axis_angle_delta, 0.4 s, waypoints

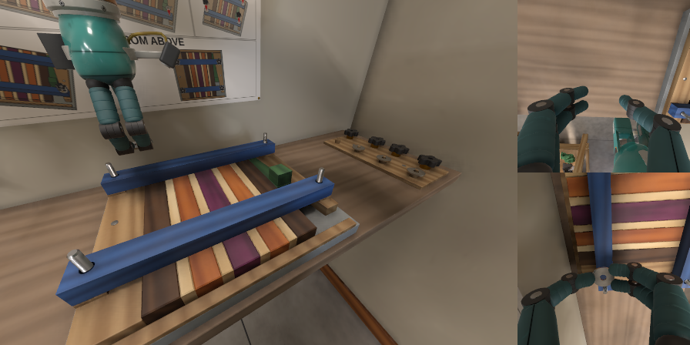R 483 44 100, 0 1 -100, -99 -11 0, 18, tips 0 -20 130, 12 14 131, -12 16 131. L 363 276 131, 1 -1 -100, 10 -99 1, 44, tips 0 31 145, 12 -30 147, -12 -30 146. Base. Head -22 33. Camera 191 -33 211, 78 -31 -55, -37 -93 0

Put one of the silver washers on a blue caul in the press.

right position: -0.5 4.7 0.0; gripper: 0.4; thumb: 0.0 0.4 -0.1; index: 0.0 -0.1 -0.1; middle: 0.0 -0.4 -0.1
left position: 0.0 0.0 0.0; rotation: -0.98 -0.18 0.12 0.1; gripper: 4.4; thumb: 0.0 0.0 0.0; index: 0.0 0.0 0.0; middle: 0.0 0.0 0.0
base: 0.0 0.0 0.0
